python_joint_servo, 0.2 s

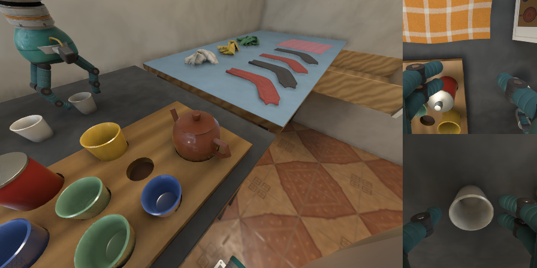R joints 83 21 -63 46 72 -79 -66, 621 -65 852, 12 4 -99, -27 96 1, 65, tips 0 -42 145, 12 41 146, -12 40 146. L joints 81 53 -59 101 -93 97 59, 464 153 966, 0 0 -100, 100 -8 0, 61, tips 0 40 146, 12 -38 146, -12 -39 147. Torso joints 479. Base. Head -46 46. Camera 164 -58 1035, 49 -50 -72, -72 -70 0
right.servo_j([1.454, 0.367, -1.099, 0.795, 1.250, -1.383, -1.155])
right.gripper.move(0.065)
right.move_thumb(0.000, -0.042, 0.145)
right.move_index(0.012, 0.041, 0.146)
right.move_middle(-0.012, 0.040, 0.146)
left.servo_j([1.415, 0.917, -1.038, 1.756, -1.628, 1.695, 1.038])
left.gripper.move(0.061)
left.move_thumb(0.000, 0.040, 0.146)
left.move_index(0.012, -0.038, 0.146)
left.move_middle(-0.012, -0.039, 0.147)
torso.move(0.479)
base.move(0.000, 0.000, 0.000)
head.move(-0.799, 0.798)

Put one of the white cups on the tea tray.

right.servo_j([1.450, 0.363, -1.100, 0.788, 1.248, -1.377, -1.159])
left.servo_j([1.422, 0.905, -1.042, 1.684, -1.641, 1.688, 1.030])
left.gripper.move(0.062)
left.move_index(0.012, -0.039, 0.146)
